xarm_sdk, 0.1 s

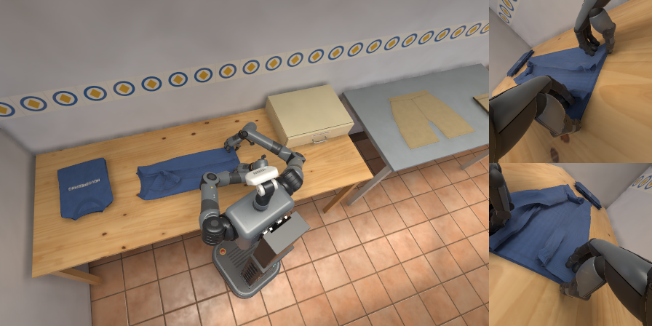R 565 -249 818, 1 2 -100, 40 92 3, 32, tips 17 22 124, 26 70 125, 6 70 124, -15 72 121. L 387 -199 818, 2 0 -100, -80 -60 -2, 32, tips 17 -23 124, 26 -71 124, 6 -71 124, -15 -71 121. Base. Camera -190 380 2379, 35 -35 -87, -60 -79 8
right.set_servo_cartesian([565.2, -249.0, 818.2, 178.5, 0.0, 156.6])
right.set_gripper_position(279)
right.move_thumb(16.9, 22.3, 123.6)
right.move_index(25.7, 70.4, 124.6)
right.move_middle(5.6, 70.3, 124.0)
right.move_ring(-14.8, 71.5, 121.1)
left.set_servo_cartesian([386.9, -199.3, 818.3, -178.8, -0.6, -53.4])
left.set_gripper_position(281)
left.move_thumb(17.0, -22.7, 123.6)
left.move_index(25.7, -71.0, 124.4)
left.move_middle(5.6, -71.0, 124.2)
left.move_ring(-14.7, -71.0, 121.0)
base.move(0.0, 0.0, 0.0)

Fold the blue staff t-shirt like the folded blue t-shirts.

right.set_servo_cartesian([565.1, -250.0, 813.5, 179.0, -0.3, 156.5])
right.set_gripper_position(302)
right.move_thumb(17.0, 22.1, 123.6)
right.move_index(25.7, 72.4, 125.6)
right.move_middle(5.6, 73.4, 126.1)
right.move_ring(-15.0, 70.7, 121.2)
left.set_servo_cartesian([386.7, -199.5, 815.2, -179.3, -0.3, -53.4])
left.set_gripper_position(286)
left.move_thumb(16.0, -21.7, 123.6)
left.move_index(25.8, -71.0, 124.6)
left.move_middle(5.6, -71.2, 124.6)
left.move_ring(-15.1, -71.7, 120.9)
